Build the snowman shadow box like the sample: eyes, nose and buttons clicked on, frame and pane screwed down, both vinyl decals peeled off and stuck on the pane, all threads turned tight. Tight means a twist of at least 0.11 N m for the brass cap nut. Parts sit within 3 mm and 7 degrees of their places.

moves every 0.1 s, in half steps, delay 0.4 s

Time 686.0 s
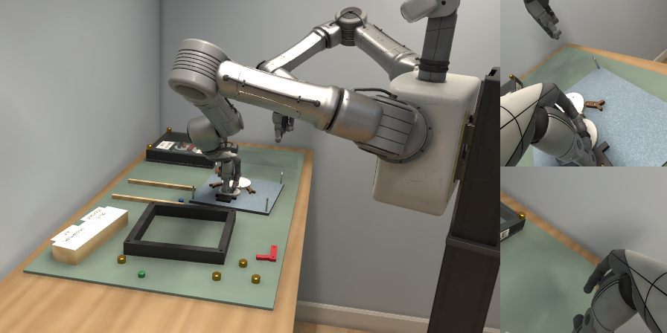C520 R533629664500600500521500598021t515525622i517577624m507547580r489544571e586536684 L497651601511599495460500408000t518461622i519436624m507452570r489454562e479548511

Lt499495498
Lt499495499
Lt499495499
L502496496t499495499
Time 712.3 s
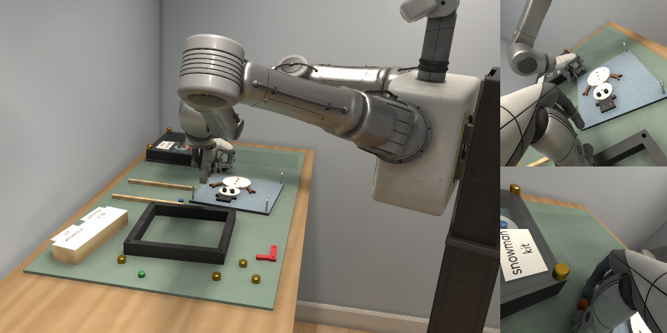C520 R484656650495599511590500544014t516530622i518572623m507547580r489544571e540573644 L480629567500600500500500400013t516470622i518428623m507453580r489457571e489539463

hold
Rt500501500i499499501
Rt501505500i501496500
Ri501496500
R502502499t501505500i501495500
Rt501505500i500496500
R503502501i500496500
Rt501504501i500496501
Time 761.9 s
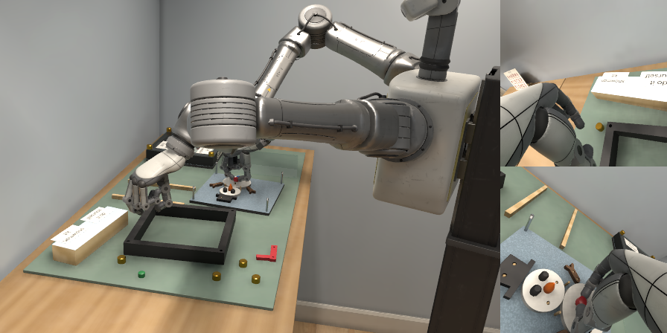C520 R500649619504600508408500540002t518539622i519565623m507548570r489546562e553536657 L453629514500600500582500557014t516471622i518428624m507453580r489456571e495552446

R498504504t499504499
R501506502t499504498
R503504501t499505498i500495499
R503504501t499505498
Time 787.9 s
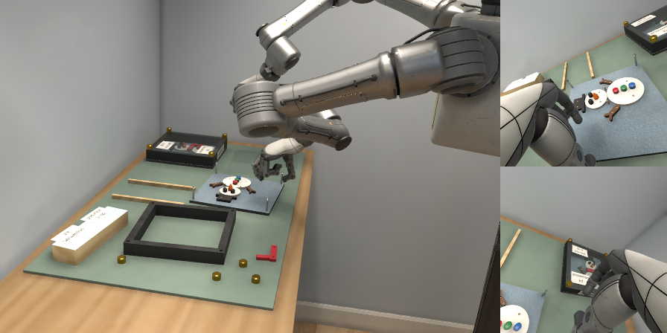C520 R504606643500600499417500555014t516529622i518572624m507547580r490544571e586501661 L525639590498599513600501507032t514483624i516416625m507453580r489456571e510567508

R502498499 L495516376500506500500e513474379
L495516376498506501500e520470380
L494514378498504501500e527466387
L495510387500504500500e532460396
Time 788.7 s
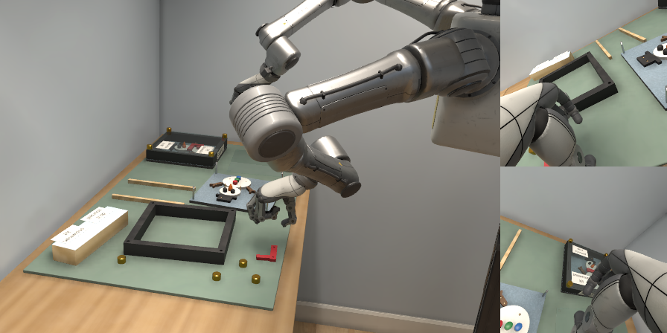C520 R504606643500600500417500555014t516529622i518572624m507547580r490544571e586501661 L522646535498599513600502499032t514483624i516416625m507453580r489456571e515557456

L498502462500502500500e517478469
L501500478e509486483
hold
hold
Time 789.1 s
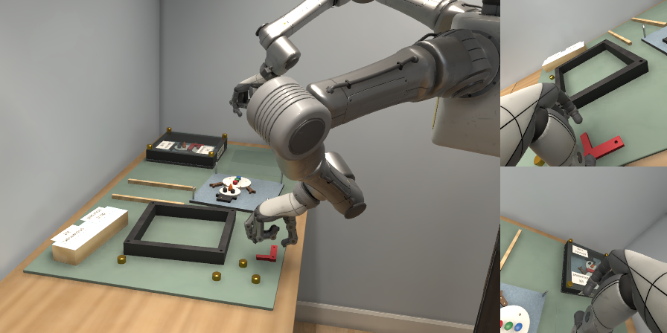C520 R504606643500600500417500555014t516529622i518572624m507547580r490544571e586501661 L521647516498599512600503497032t514483624i516416625m507453580r489456571e522550441

hold
hold
hold
R505498501 L504498502
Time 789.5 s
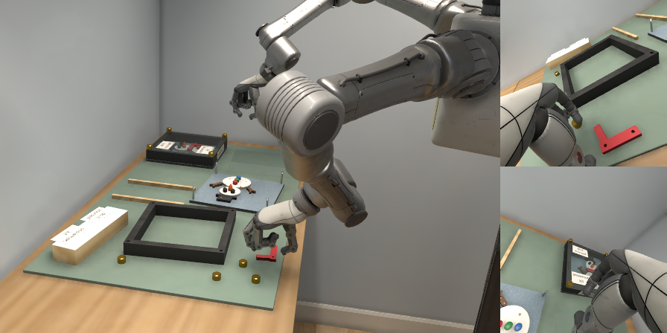C520 R504606643500600500417500555014t516529622i518572624m507547580r490544571e586501661 L521648512498599513600503496032t514483624i516416625m507453580r489456571e523548439

R506498503 L505498504
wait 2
R503500501
hold
L499508510
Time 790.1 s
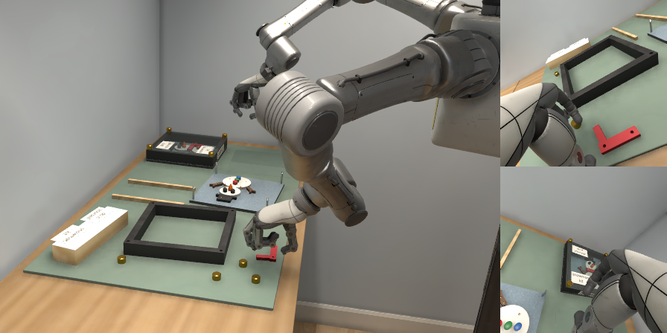C520 R504606643500600500417500555014t516529622i518572624m507547580r490544571e587501661 L521648513498599513600503496032t514483624i516416625m507453580r489456571e523548439

L495524526
L494532529
L497526515
L502516503
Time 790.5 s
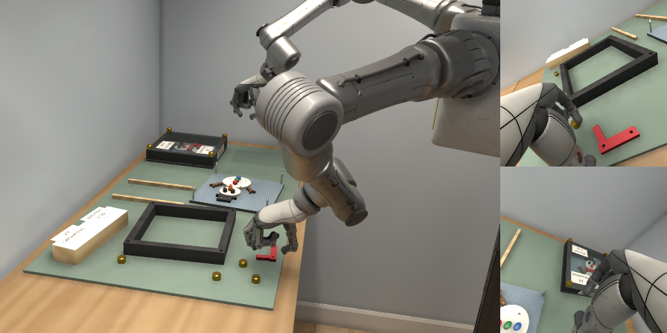C520 R504606643500600500417500555014t516529622i518572624m507547580r490544571e586501661 L521649514498599513600503496032t514483624i516416625m507453580r489456571e523549440

L504508500
L502504499
hold
L503498501
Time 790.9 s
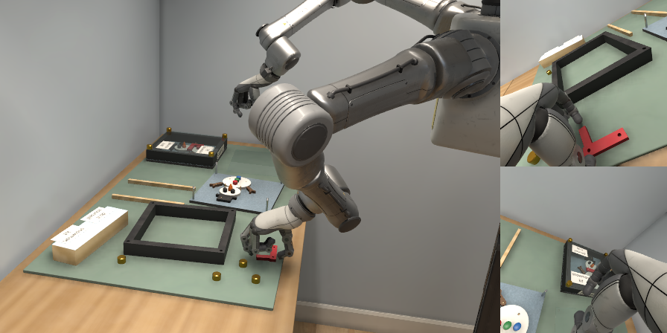C520 R504606643500600500417500555014t516529622i518572624m507547580r490544571e586501661 L520655517498599512600502496032t514483624i516416625m507453580r489456571e521555444

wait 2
Lt501497498i500503498
Lt501495498i500505498
hold
Li501505500
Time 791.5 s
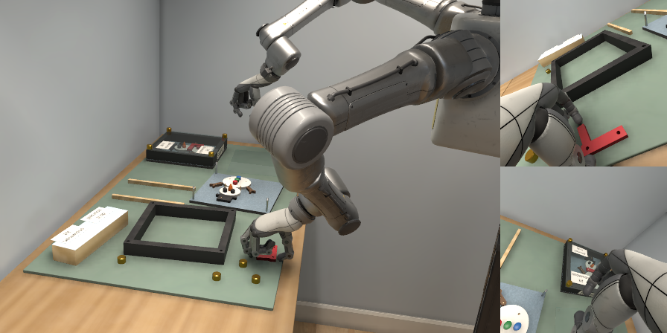C520 R504606643500600500417500555014t516529622i518572624m507547580r490544571e586501661 L520655517498599512600503496032t514483624i516416625m507453580r489456571e521555444

R503498501 Lt500498500i500505500
Lt499501501i500501500
Lt500497500i501503499m500500498r500500498
Lm500500497r500500497
Lt501494499i501505499m500500496r500500497
Li500505499m500500496r500500497
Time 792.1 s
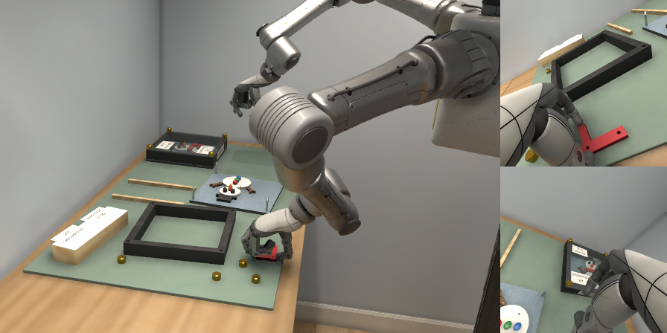C520 R504606643500600500417500555014t516529622i518572624m507547580r490544571e586501661 L520655517498599513600503496026t515480623i517422624m507453580r489456571e521555444

Lm500500497r500499497
Lt500495499m500500497
hold
L503496501
L501490502e494490506
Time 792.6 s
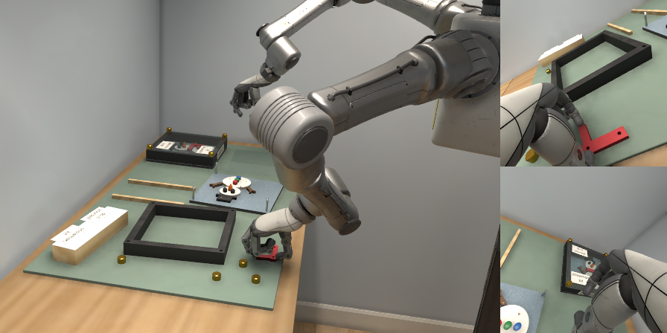C520 R504606643500600500417500555014t516529622i518572624m507547580r490544571e586501661 L520655517498599513600503496023t515478622i517423623m507453576r489456567e521555444

L501484502t501495499i501506499r500500499
L500480504500502500500
L498472513500506500500t501493499i501507499m500499498r500499498
L497462523500512500500t501492499i501508498r500499498
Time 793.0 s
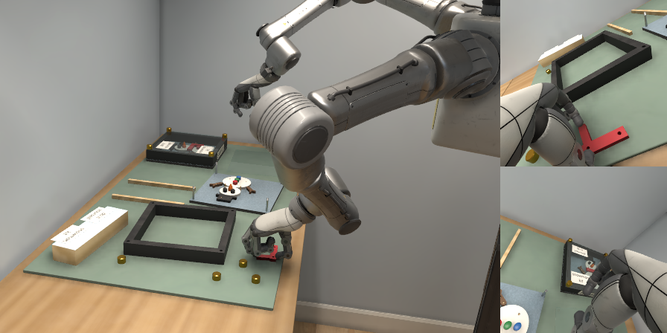C520 R504606643500600500417500555014t516529622i518572624m507547580r490544571e586501661 L520655517498599513600503496023t515477622i517423623m507453573r489455565e521554444

L492456542500520500500t501491498i501509497m500500497r500499498
L484452565500528500500t501490498i501510497m500500497r500499498e477464527
L478454585500536500500e468460544
L474458603500546500500e465460555
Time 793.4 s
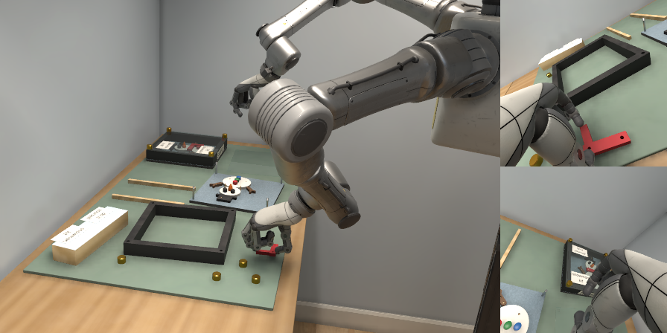C520 R504606643500600500417500555014t516529622i518572624m507547580r490544571e586501661 L519650519498599513600502493023t515477622i517423624m507453572r489455564e520550444

L470466615500554500500t501490498m500499499r500500499e464462565
L467472619500560500500e466464569
L469480622501564502500e467470579
L469486622503564501500e467474591
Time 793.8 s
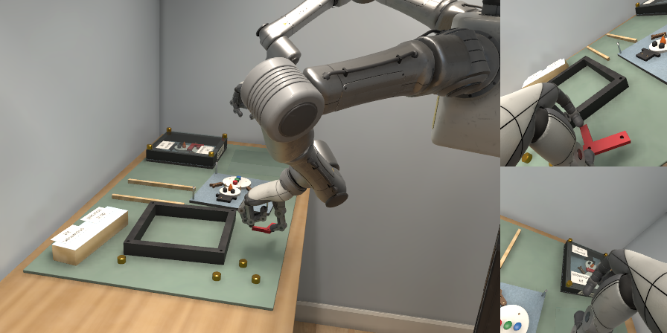C520 R504606643500600500417500555014t516529622i518572624m507547580r490544571e586501661 L515640535502599512595502469023t515477622i517423624m507452569r489454562e514542452

L468492623502566499500
L467496626500566500500
L467498626501564502500
L469506625502562499500
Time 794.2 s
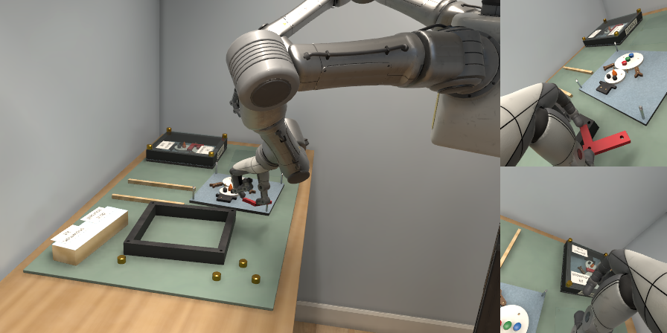C520 R504606643500600500417500555014t516529622i518572624m507547580r490544571e586501661 L508635561506599510571503430023t515477622i517423624m507451568r489454561e507535470

L470512619502556499500
L471518609501550502500
L477524595501540502500
L481530578501530502500
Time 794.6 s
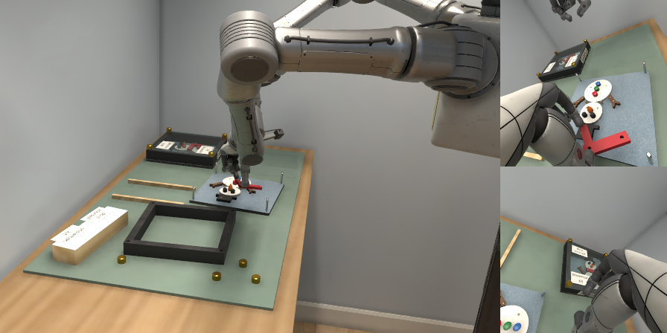C520 R504606643500600500417500555014t516529622i518572624m507547580r490544571e587501661 L500636588511599505529502404023t515477622i517423624m507451568r489454561e503532496

L488532555501522502500
L494534534503516501500
L497526518503510501500
L500514504500504500500
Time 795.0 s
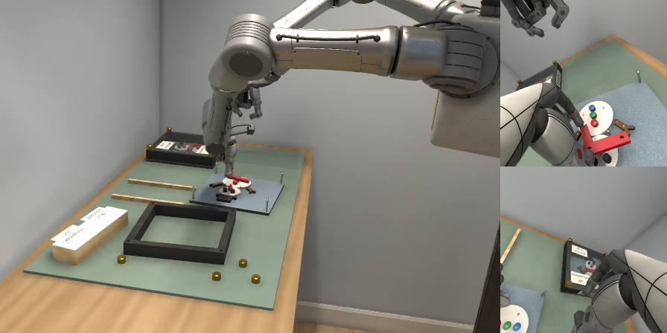C520 R504606644500600500417500555014t516529622i518572624m507547580r490544571e587501661 L494640611513599501494502400023t515477622i517423624m507451568r489454561e506539522

L502504499
L503500498501500502500
hold
hold
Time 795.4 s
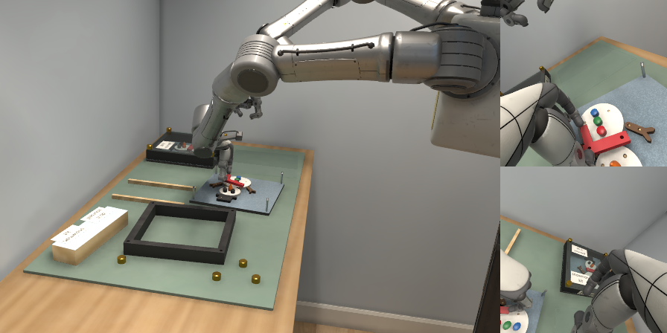C520 R504606643500600500417500555014t516529622i518572624m507547580r490544571e587501661 L492647618513599501482503402023t515477622i517423624m507451568r489454561e510548530

L501498497
L501500497500496500500
L500500500500490500500
L500502500500490500500
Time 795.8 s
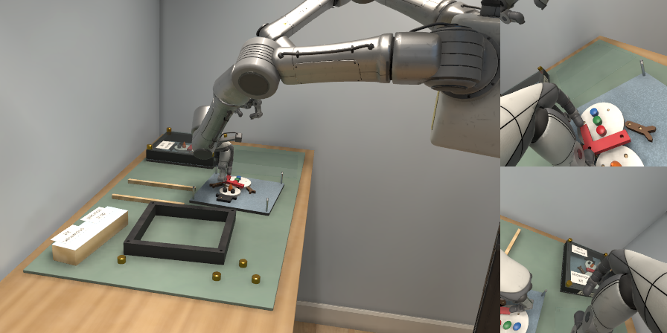C520 R504606643500600499417500555014t516529622i518572624m507547580r490544571e587501661 L492647618512599501482503402023t515477622i517423624m507451568r489454561e510548530

L500504500
Lt501492499i501509497m500500499r500500499
L502502499t501493499i501507497
Lt501494499
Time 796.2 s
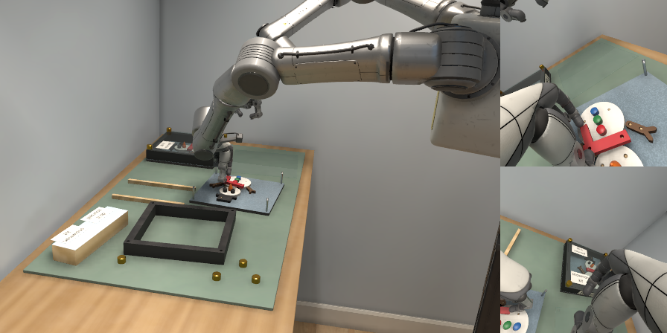C520 R504606643500600499417500555014t516529622i518572624m507547580r490544571e587501661 L492648619513599501487503401023t515477622i517424624m507451568r489454561e509548529

Lt501493499
L503500498t501491498i501508497
L506500499t501490498
Lt501489498i501509497
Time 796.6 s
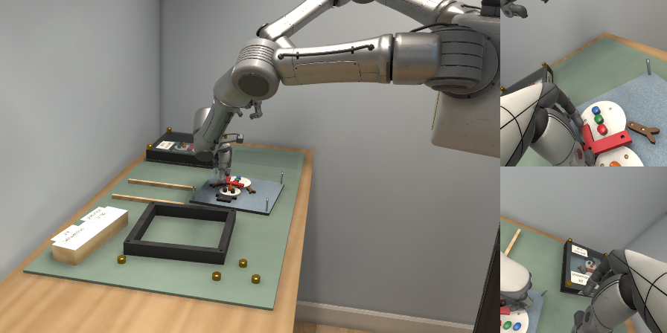C520 R504606643500600500417500555014t516529622i518572624m507547580r490544571e587501661 L492649618513599501488503401023t515478622i517424624m507451567r489454560e510549529

L505500501t501490498
L503500501t501490498
L502502499
L501504497t501492499i501508498
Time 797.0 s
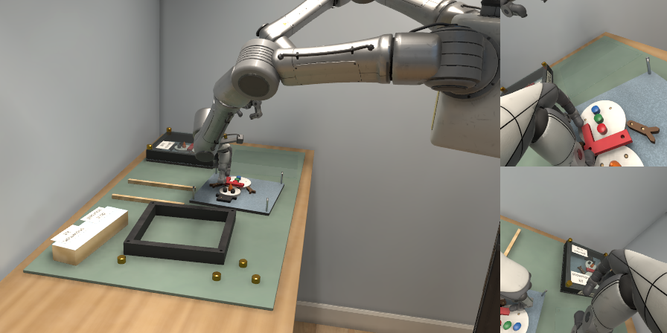C520 R504606643500600499417500555014t516529622i518572624m507547580r490544571e587501661 L492649619512599501488503401023t515478622i517424623m507451567r489454560e510549529

L503504498t501494499i501505499
L503504498t501495499i500504499m500500502r500500501
Lr500501502
Lm500501503r500501503
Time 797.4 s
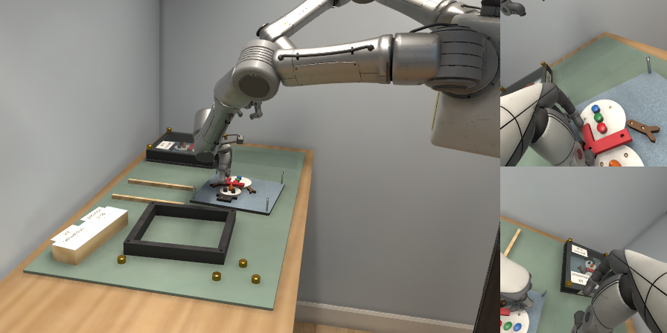C520 R504606644500600499417500555014t516529622i518572624m507547580r490544571e587501661 L492650619513599501488503401023t515478622i517424623m507451567r489454560e510550530

hold
hold
Lm500500501
Lt501497500i501503499
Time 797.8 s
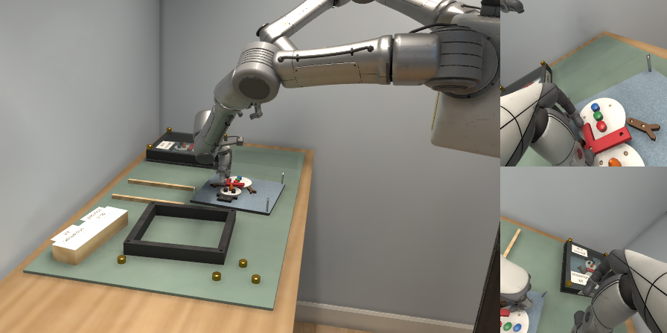C520 R504606643500600500417500555014t516529622i518572624m507547580r490544571e587501661 L492650619512599501488503401023t515477622i517424624m507452569r489455562e510550530

Lt500499500i500501500
L502496499t500501500i500499500m500500499
L502494499
L503492498t500502500i500498500
L503486498t499504500i499495500m500501503r500501503
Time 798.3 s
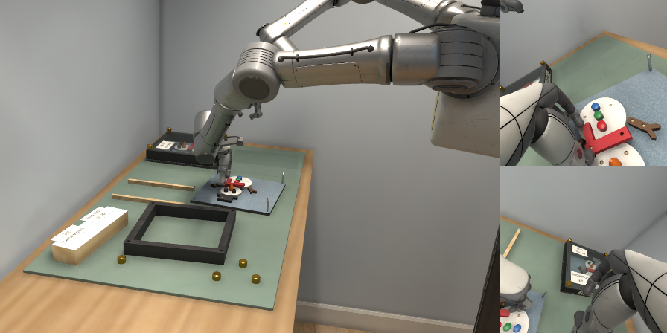C520 R504606643500600499417500555014t516529622i518572624m507547580r490544571e587501661 L492650619512599501488503401023t515477622i517424624m507452571r489455563e510550530

L498478497i499495500m500500506r500501505
L484468488t500502500m500500507r500501506
L475464480m500500506r500501505
L482476485m500500504
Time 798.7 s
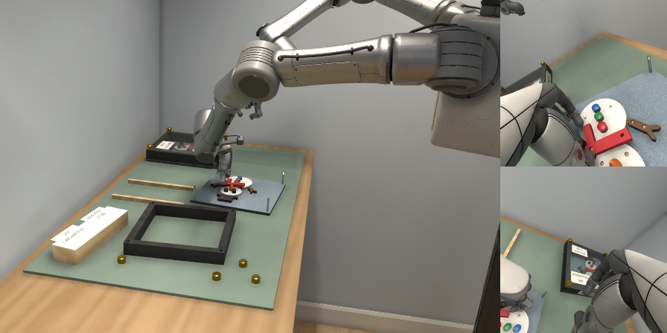C520 R504606643500600499417500555014t516529622i518572624m507547580r490544571e587501661 L492649619512599501488503401025t515479622i517422624m507453571r489455564e510549529

L494492494
Lr500500501
Lm500500501
L503498498
